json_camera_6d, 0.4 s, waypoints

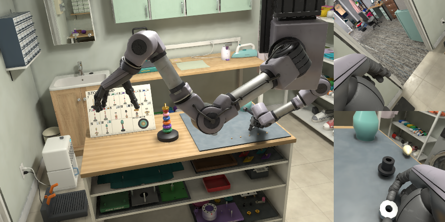R 517 108 1830, -24 78 58, 65 -32 69, 14, tips 15 25 108, 22 64 110, 5 44 66, -11 40 59, -27 38 54. L -154 -17 969, 8 91 41, 98 0 -19, 96, tips 15 12 123, 26 -105 124, 5 -106 125, -16 -106 122, -40 -102 103. Base. Camera 901, -8 -91 -41
{"right": {"position": [0.517, 0.108, 1.830], "rotation": [-0.720, -0.542, 0.433, 0.652, -0.315, 0.690], "gripper": 0.014, "thumb": [0.015, 0.025, 0.108], "index": [0.022, 0.064, 0.110], "middle": [0.005, 0.044, 0.066], "ring": [-0.011, 0.040, 0.059], "little": [-0.027, 0.038, 0.054]}, "left": {"position": [-0.154, -0.017, 0.969], "rotation": [0.177, -0.413, 0.893, 0.981, 0.004, -0.193], "gripper": 0.096, "thumb": [0.015, 0.012, 0.123], "index": [0.026, -0.105, 0.124], "middle": [0.005, -0.106, 0.125], "ring": [-0.016, -0.106, 0.122], "little": [-0.040, -0.102, 0.103]}, "base": [0.000, 0.000, 0.000]}

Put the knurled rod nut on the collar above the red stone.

{"right": {"position": [0.449, 0.066, 1.815], "rotation": [-0.833, -0.468, 0.294, 0.480, -0.350, 0.804], "gripper": 0.000, "thumb": [0.016, 0.029, 0.107], "index": [0.022, 0.058, 0.107], "middle": [0.005, 0.045, 0.063], "ring": [-0.011, 0.041, 0.057], "little": [-0.027, 0.039, 0.051]}, "left": {"position": [-0.154, -0.017, 0.970], "rotation": [0.177, -0.413, 0.893, 0.981, 0.004, -0.193], "gripper": 0.096, "thumb": [0.015, 0.012, 0.123], "index": [0.026, -0.105, 0.124], "middle": [0.005, -0.106, 0.125], "ring": [-0.016, -0.106, 0.122], "little": [-0.040, -0.102, 0.103]}, "base": [0.000, 0.000, 0.000]}
